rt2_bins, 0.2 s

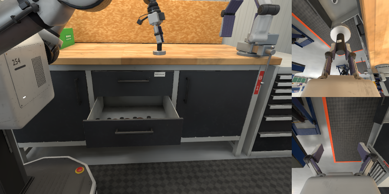R 685 -248 600, 0 0 -100, 0 100 0, 96. L 625 368 543, 25 -15 -96, 51 86 0, 25. Camera 476 -590 627, 7 91 -40, 100 -7 2

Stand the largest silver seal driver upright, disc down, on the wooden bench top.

0 128 128 128 128 128 128 0 125 166 131 128 128 128 255
